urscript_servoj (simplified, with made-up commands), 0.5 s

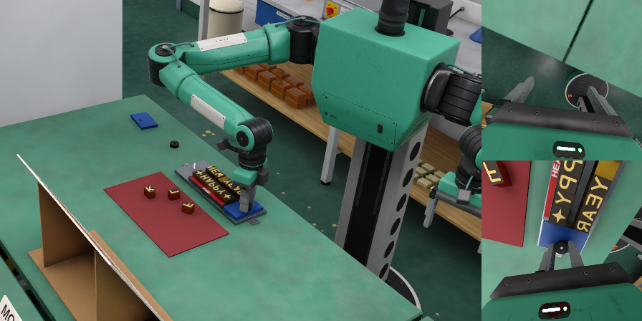R joints 80 36 -95 118 -102 84 160, 468 -102 38, 0 2 -100, -97 -23 0, 27. L joints 113 78 -101 116 -80 98 -141, 467 425 233, 0 0 -100, 0 -100 0, 110. Torso joints 587. Base. Camera 1672 721 1055, -70 -50 -52, -62 78 9
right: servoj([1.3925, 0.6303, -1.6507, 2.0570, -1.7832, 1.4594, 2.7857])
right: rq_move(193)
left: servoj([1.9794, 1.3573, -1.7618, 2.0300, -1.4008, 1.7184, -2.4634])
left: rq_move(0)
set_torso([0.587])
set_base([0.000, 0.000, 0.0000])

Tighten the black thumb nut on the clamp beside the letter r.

right: servoj([1.4103, 0.6288, -1.6689, 2.0562, -1.7770, 1.4518, 2.5280])
right: rq_move(158)
set_base([0.000, 0.000, 0.0003])
